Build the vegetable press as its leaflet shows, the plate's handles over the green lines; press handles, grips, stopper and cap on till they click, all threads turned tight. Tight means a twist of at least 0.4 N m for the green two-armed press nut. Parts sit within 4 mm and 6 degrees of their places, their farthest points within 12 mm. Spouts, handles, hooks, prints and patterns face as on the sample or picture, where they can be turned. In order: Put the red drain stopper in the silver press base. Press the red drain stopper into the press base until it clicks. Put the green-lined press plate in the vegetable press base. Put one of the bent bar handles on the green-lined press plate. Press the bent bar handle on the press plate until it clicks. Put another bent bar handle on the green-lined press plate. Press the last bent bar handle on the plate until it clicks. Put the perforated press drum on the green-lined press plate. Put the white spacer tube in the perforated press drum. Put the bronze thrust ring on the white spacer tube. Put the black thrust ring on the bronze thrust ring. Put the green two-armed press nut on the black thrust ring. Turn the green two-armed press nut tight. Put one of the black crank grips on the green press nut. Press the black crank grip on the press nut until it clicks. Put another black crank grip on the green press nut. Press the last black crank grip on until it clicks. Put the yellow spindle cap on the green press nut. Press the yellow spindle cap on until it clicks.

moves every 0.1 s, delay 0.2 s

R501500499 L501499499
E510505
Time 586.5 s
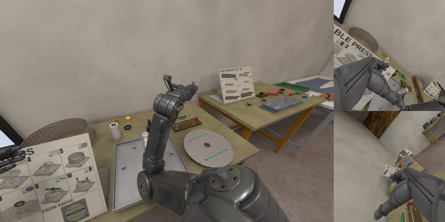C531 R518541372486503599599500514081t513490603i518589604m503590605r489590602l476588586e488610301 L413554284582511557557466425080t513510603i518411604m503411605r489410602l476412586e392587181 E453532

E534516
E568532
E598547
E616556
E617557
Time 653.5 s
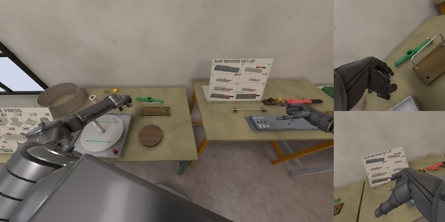C551 R623595325435562543555500584056t513493604i513586605m506537562r491534555l482533550e618591218 L430653384499599515499515401020t512477605i520445605m505445605r492466556l482467550e401592290 E521552

L562507527520498500500
L557509525519498500500
L551512521517499500500e567525506
L537519514512500500500e556515506
L524524508e544508506
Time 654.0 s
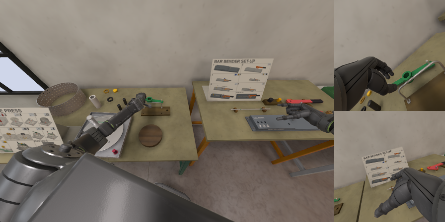C551 R623595325435562543555500584056t513493604i513586605m506537562r491534555l482533550e617591218 L455655398499591541502541409020t512477605i520445605m505445605r492466556l482467550e425609293 E521552

L512520503
hold
hold
hold
hold
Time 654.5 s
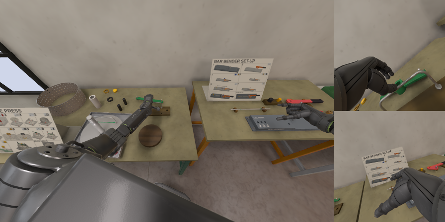C551 R623595325434562543555500584056t513493604i513586605m506537562r491534555l482533550e617591218 L468662404499585552503552415020t512477605i520445605m505445605r492466556l482467550e441613295 E521552

hold
hold
L498500499
L497500499
hold
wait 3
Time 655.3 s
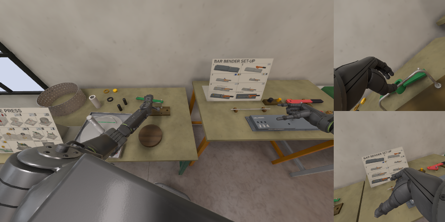C551 R623595325434562543555500584056t513493604i513586605m506537562r491534555l482533550e617591218 L468663404499585553503553415020t512477605i520445605m505445605r492466556l482467550e441613295 E521552

L499504500
L499510500t500496500i500503500m500503500
L500513500t500494500i500505500m500505500
L500514499i500506500
L500510499t501500500i500506500m500505500
Lt500502500i500506500m500505500
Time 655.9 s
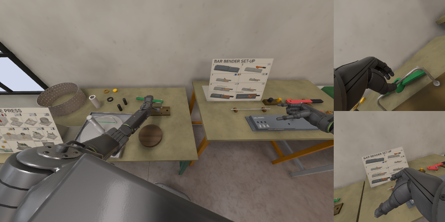C551 R623595325434562543555500584056t513493604i513586605m506537562r491534555l482533550e617591218 L467665404499585553503553415014t512474605i520447606m505447605r492466556l482467550e444613295 E521552

L499501499i500506500m500505500
Li500506500m500505500
Lm500505500
Lt500495499i499503499m500501499r500500499l500500499
Lt501490498i499504498m500502498r500500497l500500498
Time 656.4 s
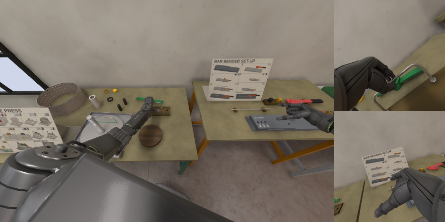C551 R623595325434562543555500584056t513493604i513586605m506537562r491534555l482533550e617591218 L468668404499585553503553415007t513474605i520455606m505454605r492466556l482467550e446613296 E521552

Li499504498m500502498
L499496499l501500498
L499490499r500500498l501500498
L499483499r500500498
L499477499t500493498r500500498l500500498
